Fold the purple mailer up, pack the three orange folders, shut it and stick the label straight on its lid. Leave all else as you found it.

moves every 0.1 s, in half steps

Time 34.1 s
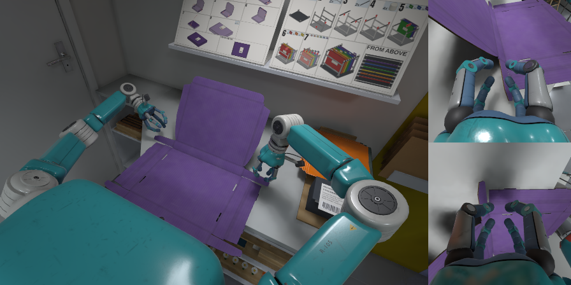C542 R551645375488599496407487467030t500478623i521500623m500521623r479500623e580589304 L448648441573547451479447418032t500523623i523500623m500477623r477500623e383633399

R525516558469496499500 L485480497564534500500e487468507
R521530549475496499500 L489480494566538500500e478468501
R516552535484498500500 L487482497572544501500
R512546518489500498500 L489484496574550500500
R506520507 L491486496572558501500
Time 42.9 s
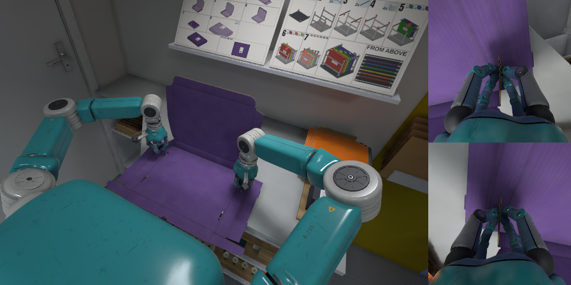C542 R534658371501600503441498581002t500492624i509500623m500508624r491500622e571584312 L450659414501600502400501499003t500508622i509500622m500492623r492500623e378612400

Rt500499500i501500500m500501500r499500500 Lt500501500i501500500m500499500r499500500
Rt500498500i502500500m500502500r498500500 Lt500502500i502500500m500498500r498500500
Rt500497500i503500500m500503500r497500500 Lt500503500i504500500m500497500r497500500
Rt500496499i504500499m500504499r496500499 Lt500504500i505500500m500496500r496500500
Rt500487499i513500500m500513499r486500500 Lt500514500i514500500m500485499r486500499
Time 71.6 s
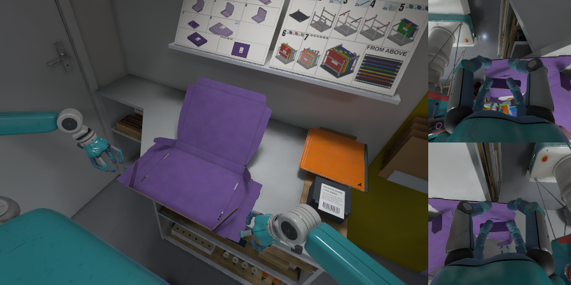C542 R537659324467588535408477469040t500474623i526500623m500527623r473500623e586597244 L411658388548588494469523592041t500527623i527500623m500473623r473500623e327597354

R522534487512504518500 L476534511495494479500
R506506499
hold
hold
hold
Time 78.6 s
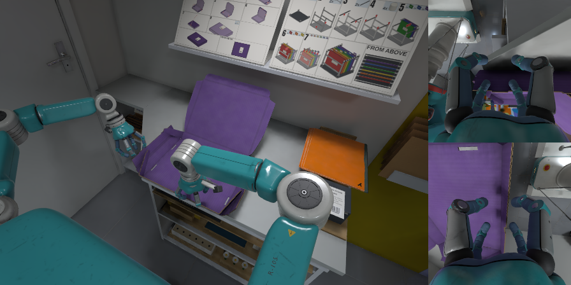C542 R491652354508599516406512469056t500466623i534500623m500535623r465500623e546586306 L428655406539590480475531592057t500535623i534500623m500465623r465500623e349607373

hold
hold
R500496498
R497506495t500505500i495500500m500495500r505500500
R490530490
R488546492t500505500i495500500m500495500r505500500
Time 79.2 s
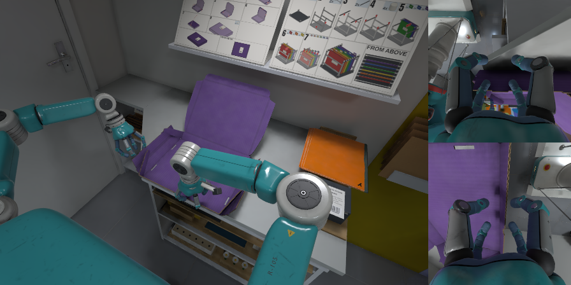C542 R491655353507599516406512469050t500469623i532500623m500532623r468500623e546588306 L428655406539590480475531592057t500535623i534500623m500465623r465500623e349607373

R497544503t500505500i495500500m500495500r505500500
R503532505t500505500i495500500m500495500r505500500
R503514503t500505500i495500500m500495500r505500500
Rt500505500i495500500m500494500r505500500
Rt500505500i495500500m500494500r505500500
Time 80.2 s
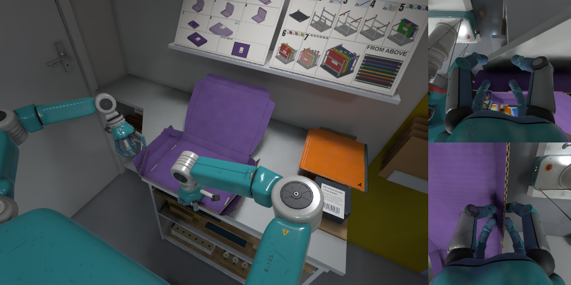C542 R490663354507599516406512469021t500484623i518500623m500517624r482500624e546592308 L428655406539590480475531592057t500535623i534500623m500465623r465500623e349607373

Rt500505500i495500500m500494500r506500500
Rt500505500i494500500m500494500r506500500
Rt500505500i494500500m500494500r506500500
Rt500505500i494500500m500493499r506500499
Rt500505500i494500499m500498499r506500499
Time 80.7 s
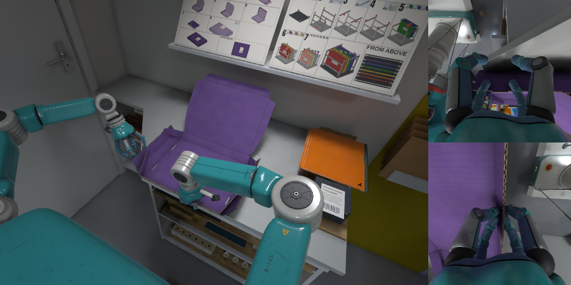C542 R490663354507599516406512469008t500490623i512500624m500511624r489500624e546592308 L428655406539590480475531592057t500535623i534500623m500465623r465500623e349607373

R500500500494500501500t500501499i498500499m500497498r503500499 L499498496
R503502505483500508500t500512492i482500489m500480488r518500489 L496500493
R504506509476500511500t500523482i467500472m500464471r532500473 L494500491
R506510509474500514500t500530473i458500455m500457454r540500456e492524510 L494500489
R503512505478500511500t500528475i460500457m500459455r540500456e495524507 L501496487500500502500
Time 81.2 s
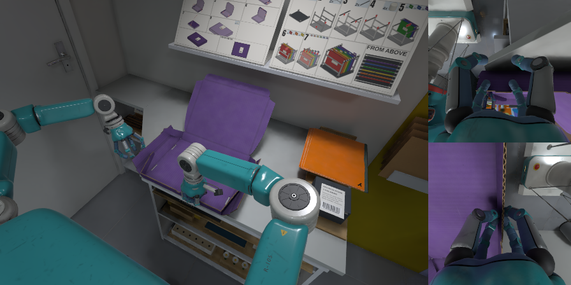C542 R491663356499600501405500468001t500494621i508500622m500508623r492500623e545596309 L427655404539590481475531592057t500535623i534500623m500465623r465500623e347606372

R502512500487500505500i462500459m500460457e495518507 L515484486503500505500
Ri462500460r539500458 L529476483504500507500
Rt500527476m500461458 L535476480504500507500
L535478482504500507500
L537482482504500507500
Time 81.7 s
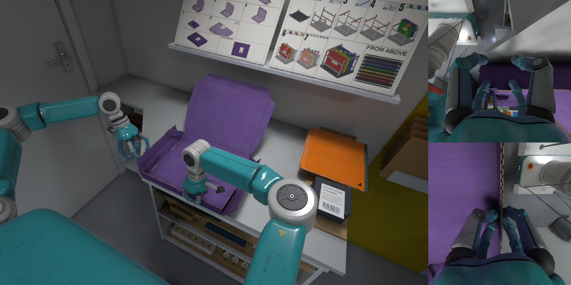C542 R491663356497600496405496468000t500494621i507500622m500507622r492500622e545597310 L434651400533593483472527592057t500535623i534500623m500465623r466500623e352604374

Rr539500457 L537486480504500507500
L538492479504502507500r499500500e533490511
L538500479506502509500e537488512
L537508480507500515500
L531518483510500518500r497500501
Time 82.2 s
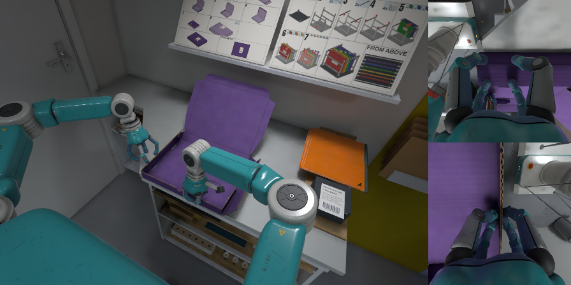C542 R491663356497600496405496468000t500494621i507500622m500507622r492500622e545597310 L443650395524596488470519594054t500535623i534500623m500467622r468500622e362602378

L522530489510500518500m500498501r496500501
L509532494508500517500m500497501
L496524501505500511500m500497502r494500502
L491514504r494500502
L491510504501500504500m500497501
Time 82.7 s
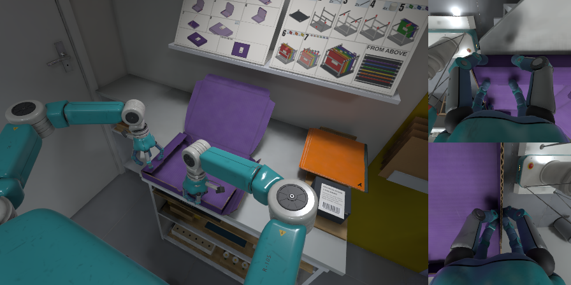C542 R491663356497600497405496468000t500494621i507500622m500507622r492500622e545597310 L446655394514599494469510594056t500535623i534500623m500465623r466500623e368602380

hold
Rt500527477r539500456 Lr496500501
Lr497500501
R499510496498500498500t500516489i475500481m500474480r527500479 Lm500500501r498500501
R500508498502500498500t500502499i497500499m500497499r503500499 Lm500501500
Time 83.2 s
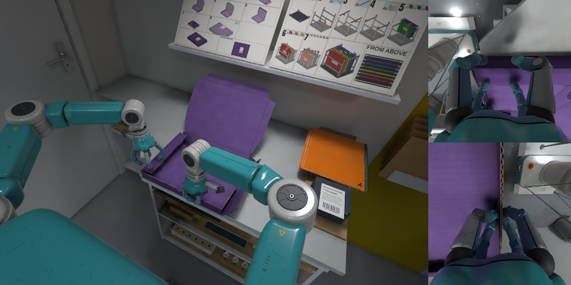C542 R491663356497600497405496469000t500494621i508500622m500507623r492500622e545597310 L446655394513599494469510595058t500535623i534500623m500464623r463500623e368602380

R502504500503498497500t500499500i501500500m500501500r499500500 Lr499500501
R502500502503498495500t500498500i502500500m500502500r497500500
R502500502503500495500t500497499i503500499m500503499r496500499 Lm500501500r500500501
Rt500492500i506500500m500507500r492500500 Lm500502500
Rt500481501i517500500m500518499r482500500
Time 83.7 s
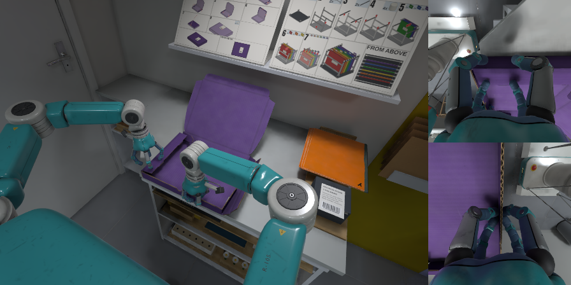C542 R492663357500600500405500468010t500489621i512500622m500512623r488500622e545596309 L446655394513599494469509595058t500535623i534500623m500464623r464500623e368602380

Rt500479501i523500500m500523499r482500501 Lr501500501
R498486500502500500500t500486501i516500501m500515500 Lm500502500
R498464498i507500501m500507501 Lr501500500
R500448498504500499500 Lr501500500
R500444498i499500500
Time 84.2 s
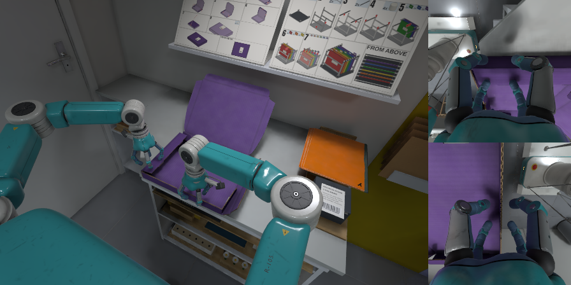C542 R492655357501600502405501468047t500470623i530500623m500531623r471500623e545592308 L446655394513599495469509595056t500535623i534500623m500465623r464500623e368602380

R521440502512500499500m500499500 Lr502500500
R565434508530498497500
R601428513543496499500e587462420
R609428513545494500500e588468407 L496506499m500502499
R607438520548488494500 Lr503500500
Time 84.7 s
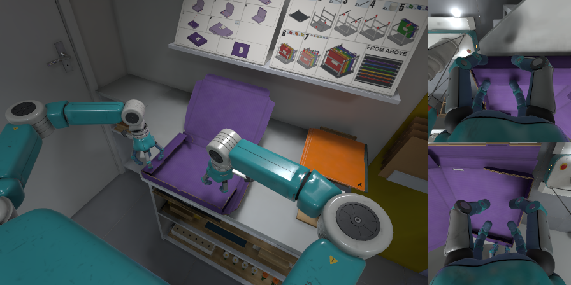C542 R513637361501594534407513466047t500470623i530500623m500530623r470500623e561583293 L446655394513599494469510595056t500535623i534500623m500466623r464500623e368602380

R600454535551474483500
R589478550550458468500 Lm500499500
R576500565551446454500
R567512573552440446500 Lr504500500
R563516574551440444500e523538483
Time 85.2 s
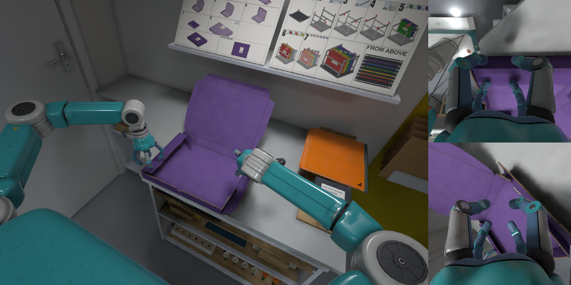C542 R536634378504565576442563448047t500470623i530500623m500530623r470500623e574589279 L446655394514599495469509595056t500535623i534500623m500466623r464500623e368602380

R566518576551438442500e521544485
R566516578551436442500
R566516578551440444500
R563516572550442446500 Lr505500500
R555518566543448452500
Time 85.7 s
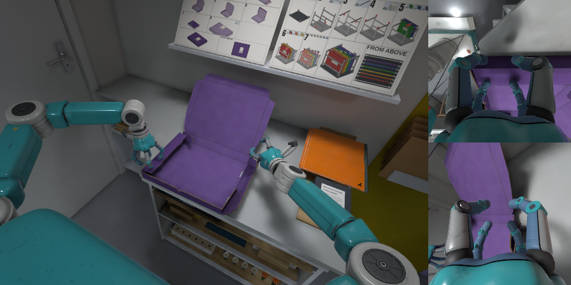C542 R553638399479529593512596473046t500470623i530500623m500530623r470500623e577603279 L446655394514599495469509595056t500535623i534500623m500466623r464500623e368602380

R543514556530460467500
R531512548520472477500
R526510545516478480500
R522514546511480485500
R498522556487498505500
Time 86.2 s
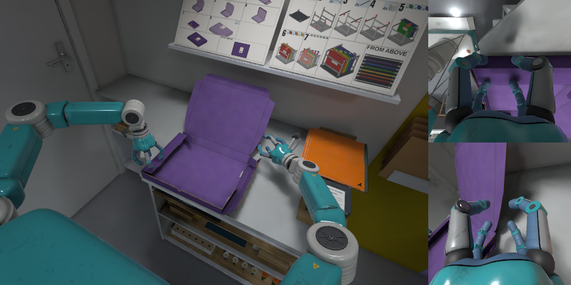C542 R560643413461521589534594492046t500470623i530500623m500530623r470500623e567614295 L446655394514599495469509595056t500535623i534500623m500466623r465500623e368602380

R472530568464520522500
R458516558469522519500
R457500536 Lr505500499
R468486503507496496500
R472472475525484484500
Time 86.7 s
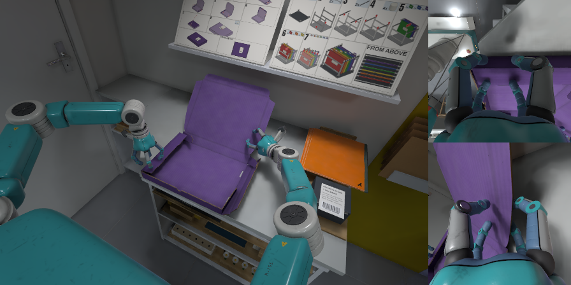C542 R550645422465529589526594479046t500470623i530500623m500530623r470500623e553614307 L446655394514599495469509595056t500535623i534500623m500466623r465500623e368602380

R476464456540478475500 Lr505500500
R477462452547474469500e560526446
R477470450548474465500 Lm500499501
R476478446548476465500
R477484444548476465500
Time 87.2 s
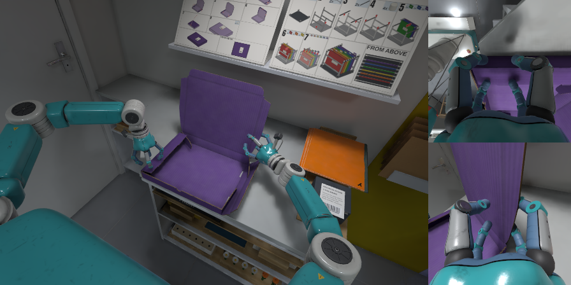C542 R544638408450504586552581526046t500470623i530500623m500530623r470500623e568621292 L446655394513599495469509595056t500535623i534500623m500466623r466500623e368602380

R477486444547476463500
R483490459535484474500 Lr503500500
Ri499500500
R497498497503498497500 Lr502500500
R498498500
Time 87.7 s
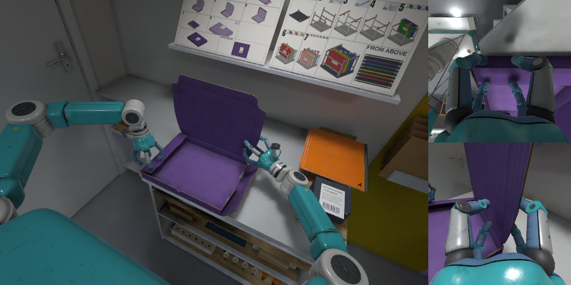C542 R541636402442496581560565547046t500470623i530500623m500530623r470500623e572628286 L446655394513599494469509595056t500535623i534500623m500466623r467500623e368602380

Lr501500500
hold
Lm500499500
Lr500500501
R509496494495504505500
R547494481478512519500
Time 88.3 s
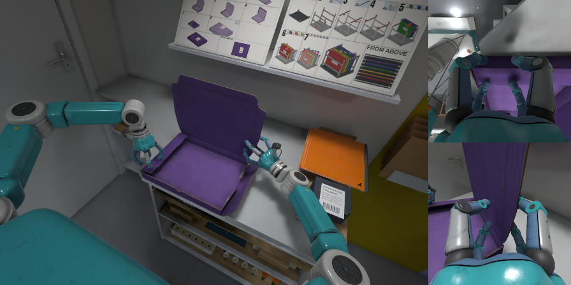C542 R543636401443497582559569543046t500470623i529500623m500530623r470500623e572628286 L446655394513599494469509595056t500535623i534500623m500465623r467500623e368602380

R567490469464522532500 Lr499500501
R534486460460534542500
R486490456460540543500
R467490452457544548500 Lm500501500
R462490447453552555500 Lr498500500
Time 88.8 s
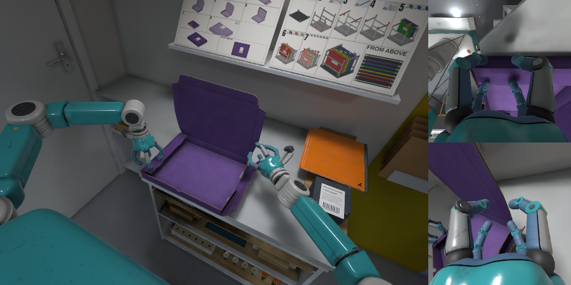C542 R546634390474514595528596493046t500470623i529500623m500530623r470500623e582621271 L446655394513599495469509595056t500535623i534500623m500465623r467500623e368602380

R459488442449556558500e506504482
R458488440447556559500
R456488440446558561500 Lr498500501
R459488443446558561500
R459488443444558563500
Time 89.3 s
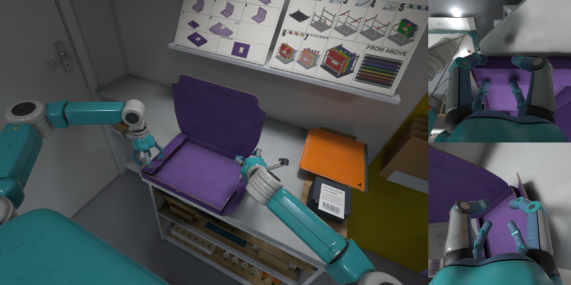C542 R537633375502551586465581453046t500470623i529500623m500530623r470500623e581617273 L446655394513599494469510595056t500535623i534500623m500465623r466500623e368602380

R461488443444558561500 Lm500500501
R461488443446558561500 Lm500500501r497500501
R457488444444558561500 Lm500499500
R440498452443552549500 Lm500499500
R407516469445536528500 Lr497500501
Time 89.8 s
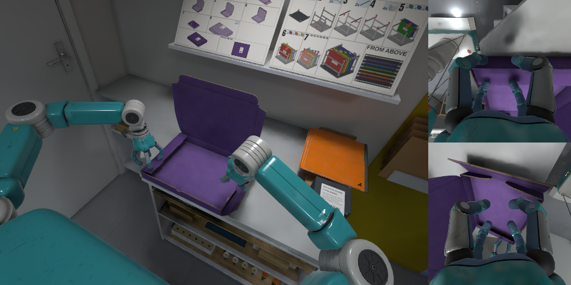C542 R521632358498591542408515463046t500470623i529500623m500530623r470500623e573610287 L446655394513599494469509595056t500535623i534500623m500465623r466500623e368602380

R381530487449522509500
R370536496451512499500e398472596
R383550499458506495500e404478576
R414576500471504496500e426514553
R447578499481502498500 Lm500501500r497500501
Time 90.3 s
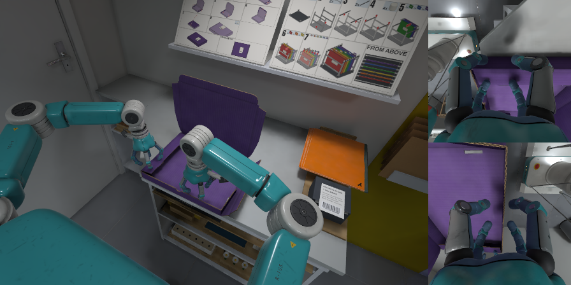C542 R492648356501600505405503469046t500470623i529500623m500530623r470500623e549608309 L445655394513599494469510595057t500535623i534500623m500465623r465500623e368602380

R477540499
hold
hold
R500498500
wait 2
R500498500
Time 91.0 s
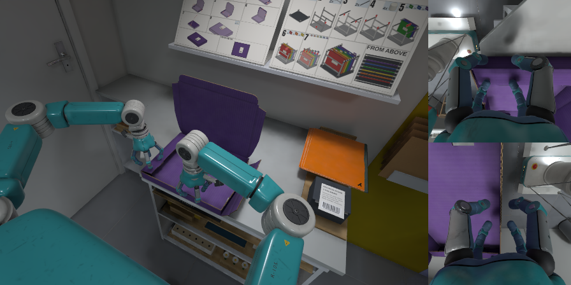C542 R491651356501600503405502469046t500470623i529500623m500530623r470500623e546611311 L445655394513599494469509595056t500535623i534500623m500465623r465500623e368602380

hold
hold
R502522502498500500500t500505500i495500500m500495500r505500500
R502546502
R502550502498500500500i495500500m500495500r505500500
R500540500t500505500i495500500m500495500r505500500
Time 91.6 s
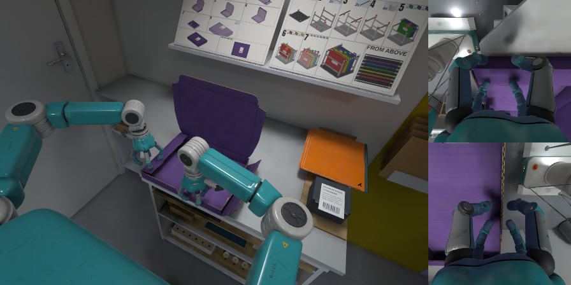C542 R491658356501600502405502468039t500474623i526500623m500526623r474500623e547615310 L445655394513599494469509595056t500535623i534500623m500465623r465500623e368602380

R500520500i495500500m500495500r505500500
Rt500505500i495500500m500495500r505500500 Lr497500502
R500498500t500505500i495500500m500495500r505500500
Rt500505500i495500500m500495500r505500500
Rt500505500i495500500m500495500r505500500
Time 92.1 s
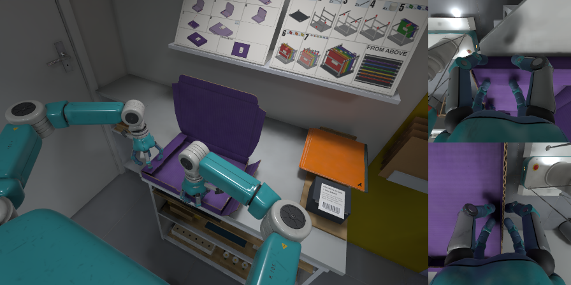C542 R491662357501600502405502468024t500481623i519500623m500519623r481500623e547617310 L445655394513599495469509595056t500535623i534500623m500466623r466500624e368602380

Rt500505500i494500500m500495500r506500500 Lr496500501
Rt500505500i494500500m500495500r506500500
Rt500505500i496500500m500494500r506500500
Rt500505500i500500499m500494499r506500499
R500500500t500505500m500499499r506500499
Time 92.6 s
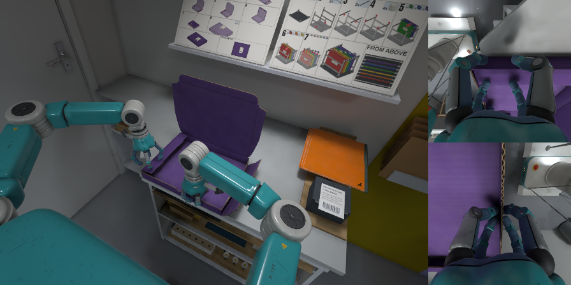C542 R491662356501600502405502468011t500489623i514500624m500513624r489500624e547617310 L445655394513599495469509595056t500535623i534500623m500466623r465500624e368602380

R500508498495500503500t500505500r506500500
R500514498491500506500t500505500r505500500 Lr497500500
R498510498493500504500t500504497i493500497m500493497r507500496 Lr498500500
Rt500516489i476500486m500476485r523500482
Rt500525478i464500470m500463469r535500465 Lm500499500
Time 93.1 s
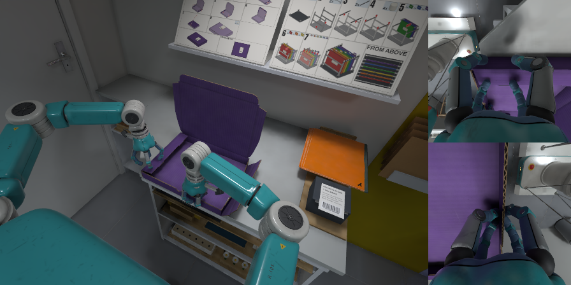C542 R491665356499600497405498469004t500493622i511500621m500510622r493500623e546619310 L445655394513599494469509595056t500535623i534500623m500466623r464500623e368602380

Rt500527476i465500467m500463465r537500461
Rt500523481i470500475m500468472r534500467 L498506500498500502500t500496500i496500500m500504500r503500500
Rt500525479i468500471m500466468r536500464 L500512500501500506500i495500500m500505500r504500500
Rt500527476i465500466m500463463r538500458 L504520499502500510500t500496500i495500500r504500500
L504524499505500511500t500496500i495500500m500505500r504500500
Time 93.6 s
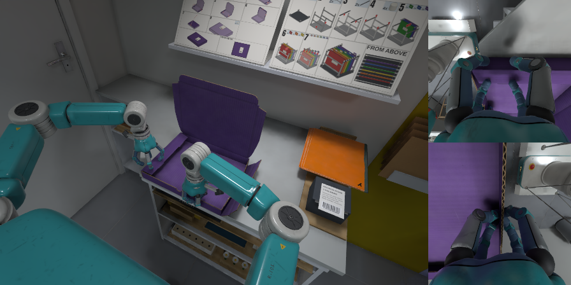C542 R491665356499600497405498469001t500495621i509500621m500509621r493500622e546619310 L446657394510599495469508595050t500531623i531500623m500468623r467500623e370603380

Rm499463463 L502526500505500511500t500496500i495500500m500505500r504500500
Rm499463463 L498526498505500511500t500496500i495500500r504500501
L494528499505500513500t500496501i495500500m500504501
L494524499508500517500t500496501i495500500r503500501
L494516501511500522500t500495500i495500500m500499500r499500500
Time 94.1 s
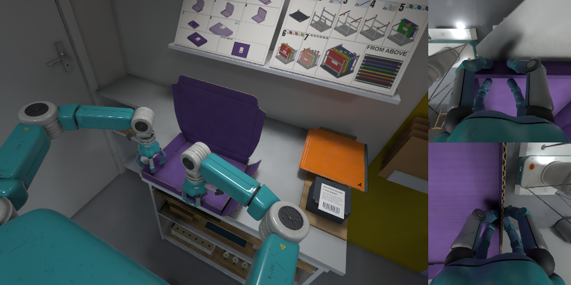C542 R491665356498600497405498469000t500495621i509500621m500509621r493500622e546619310 L447661394500600500469500595041t500525624i524500623m500471623r470500623e376604381

Rt499527476m499463463 L494510501514500528500t500494500i495500500m500499500r499500500
Rt499527476m499463463 L496508501516500533500t500494500i495500500e558488502
Rt499527476m499463463 L498506500516500535500t500495500i497500500e561484499
Rt499527476m498463463 L500504498518500535500t500498499i498500499m500501500r502500500
Rt499527476m498463463 L500504498517500533500t500494497i491500496m500509498r509500498
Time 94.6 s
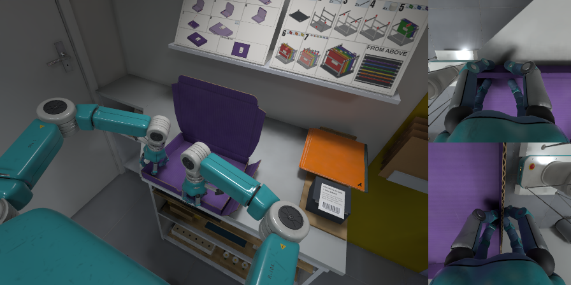C542 R491665356498600497405498469000t500495621i509500621m500509621r493500622e546619310 L447662394473595514472478593038t500520624i521500624m500469623r469500623e390600381

Rt499527476m498463463 L500504498515500531500t500493496i490500495r510500497
Rt499527476m498463463 L498504500514500528500t500491496i488500495m500511498r511500498e554494492
Rt499527476m498463463 L494504501512500526500t500489495i486500494m500512498r512500498e547486492
Rt499527476m498463463 L492504502508500519500t500486494i485500493m500513498r513500498e535486490
Rt499527475m498463462 L488504503504500509500t500484493i483500491m500514497r515500497e515488495
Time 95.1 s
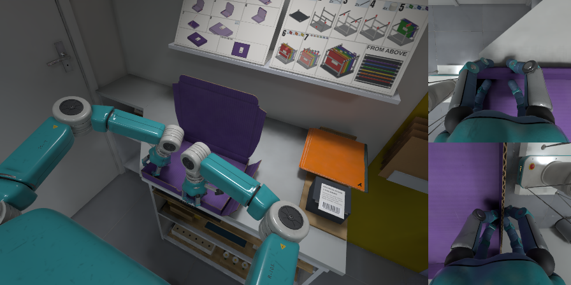C542 R491665356498600497405498469000t500495621i509500621m500509621r493500622e546619310 L448662394456587523477465591042t500524625i522500625m500469622r468500622e401597379

Rt499527475m498463462 L484506503498500498500i481501491m500515497r516501497e488492501
Rt499527475m497463462 L483506506494500489500t500483492i481501490m500516496r517501496
Rt499527475m497463462r538500457 L481508508490500482500i480501489m500518495r519501495
Rt499527475m497463462 L481510508487500476500t500485493i480501489m500520494r521501494
Rt498527476i466500467m497463463 L483512506484500473500i481501489m500522492r523501492
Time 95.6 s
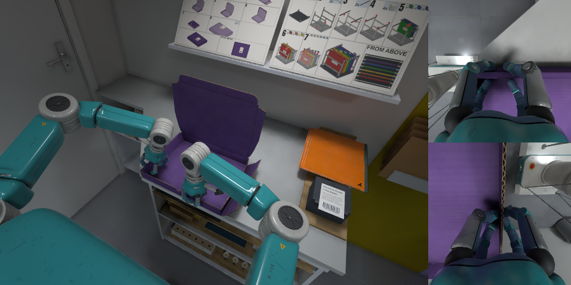C542 R491665356498600498405498469000t500495621i509500621m500509621r493500622e546619310 L446662394472595515472477593033t500517622i517500622m500470622r469500622e391596380

Rt498527476m497463463 L484514503483500471500t500488494i481500490m500522492
Rt498527475m497463462 L486514503484498473500i481500490m500523491r523500491
Rt498527475m497463462 L488516503486498474500t500489494i482500490m500524490r524500490
Rt498527475m497463462 L490514502490500484500t500489494i482500490m500525490r525500490
Rt498527476m497463463 Lt500489494i482500489m500525489r525500489
